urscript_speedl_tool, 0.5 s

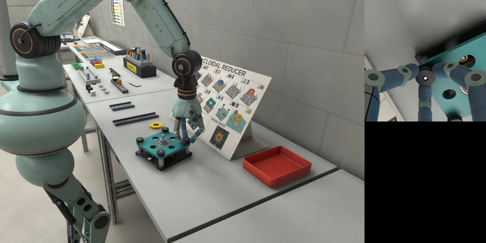R 14 438 812, 0 100 0, -97 0 26, 20, tips 0 -18 146, 16 9 145, -16 9 146. Base. Camera 1305, 0 42 91, 100 0 0

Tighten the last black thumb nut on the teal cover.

speedl(in_tool([0.000, -0.001, -0.004, 0.00, 0.00, -1.02]), a=5)
rq_move(200)
set_thumb([0.000, -0.025, 0.007])
set_index([0.026, 0.014, 0.010])
set_middle([-0.024, 0.017, 0.009])
set_base([0.000, 0.000, 0.000])
